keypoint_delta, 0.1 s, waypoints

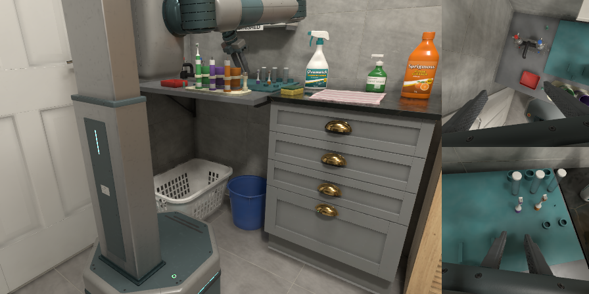R 117 137 1494, 39 87 31, 62 0 -78, 39. L -228 -241 1576, -21 95 24, 95 25 -16, 128. Base. Camera 1093, 0 35 94, 100 1 0

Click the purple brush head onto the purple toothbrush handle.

R549540549516496502511497487 L500500500 B499500500
